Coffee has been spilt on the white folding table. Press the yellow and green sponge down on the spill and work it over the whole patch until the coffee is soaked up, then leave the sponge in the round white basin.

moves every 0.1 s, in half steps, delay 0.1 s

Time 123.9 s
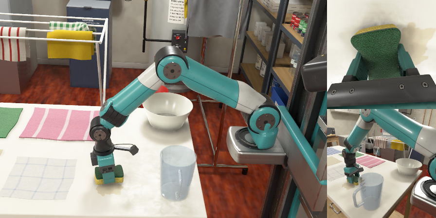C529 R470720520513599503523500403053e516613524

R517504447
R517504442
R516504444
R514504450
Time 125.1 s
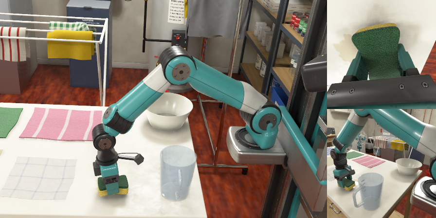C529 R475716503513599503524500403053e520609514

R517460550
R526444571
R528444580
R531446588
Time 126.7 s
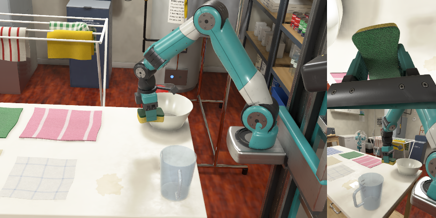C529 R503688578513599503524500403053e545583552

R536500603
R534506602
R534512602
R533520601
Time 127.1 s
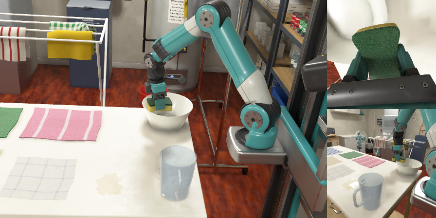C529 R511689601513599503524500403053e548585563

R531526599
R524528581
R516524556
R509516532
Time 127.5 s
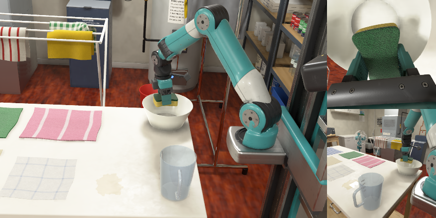C529 R517694620513599503524499403053e549591575

hold
hold
hold
hold
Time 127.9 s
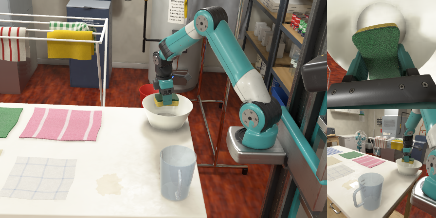C529 R518696622513599503524500403053e549593578

R503522499
R504544500
R506564500
R506566502
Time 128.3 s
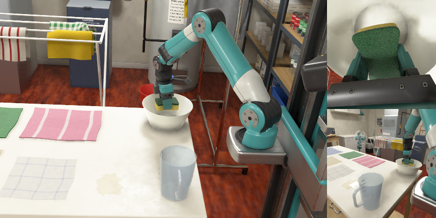C529 R519702622513599503524500403053e548595579

R506566502
R506556502
R504544500
R502530501
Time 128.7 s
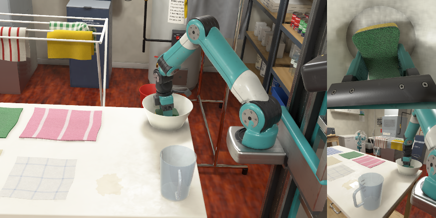C529 R520716623514599503524500403053e544603584

R502516501
hold
hold
R501500498500500500528
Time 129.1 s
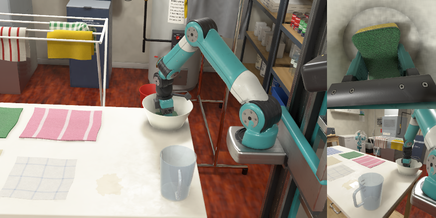C529 R520719623513599503524500403053e543606586

hold
hold
R500500500
R500496500
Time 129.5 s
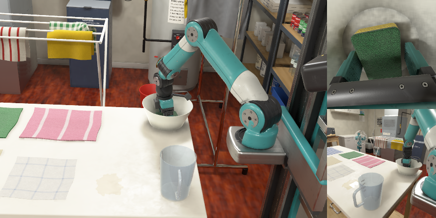C529 R520719623513599503524500403081e543606586

R497470501
R496440500
R493414497
R493404495
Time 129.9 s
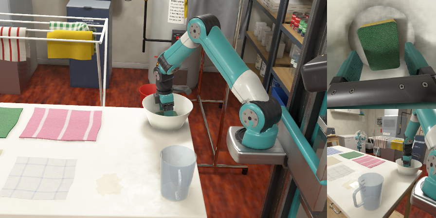C529 R520710623513599503524500403081e545602584

R503400488
R512406481
R516418476
R515438478
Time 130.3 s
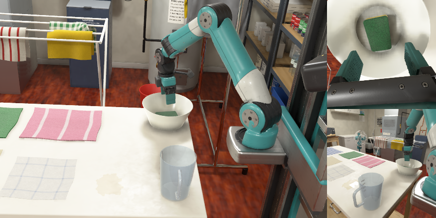C529 R521689620513599503524500403081e551590575

R510468487
hold
hold
hold
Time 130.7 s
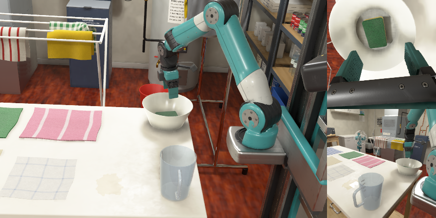C529 R522683617513599503524500403081e556584570

hold
hold
hold
hold
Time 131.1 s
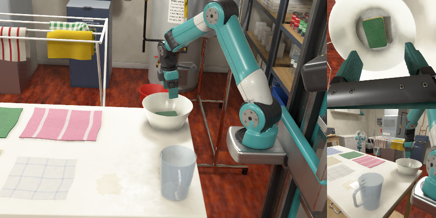C529 R522683617513599503524500403081e555584570

hold
hold
hold
hold
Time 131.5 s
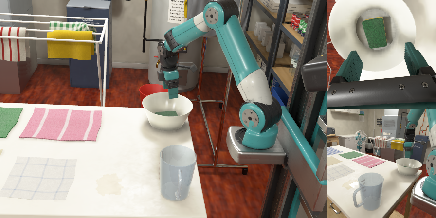C529 R522683617513599503524500403081e555584570

hold
hold
hold
hold
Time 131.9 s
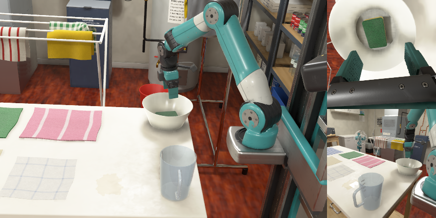C529 R522683617513599503524500403081e555584570

hold
hold
hold
hold
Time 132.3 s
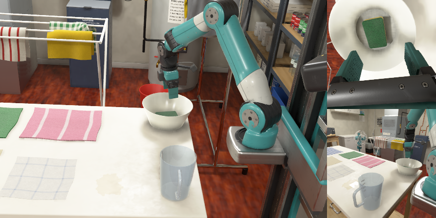C529 R522683617513599503524500403081e555584570

done
